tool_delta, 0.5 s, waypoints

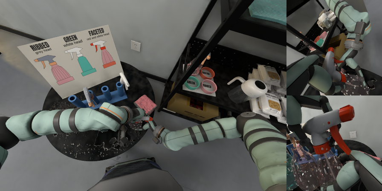R 20 567 113, -87 50 -2, -3 0 100, 58, tips 13 6 105, 18 75 106, 3 78 105. L 22 489 113, 0 100 -1, -85 -1 -52, 25, tips 16 -18 104, 18 -56 105, 3 -56 104. Base. Head -12 34. Camera 635, 9 90 43, 99 -10 0

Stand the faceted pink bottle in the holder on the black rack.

R498500497542499476484t503540489i499474496m501486499 L498499500500501564482t495461482i499525490m502512494 B500500500
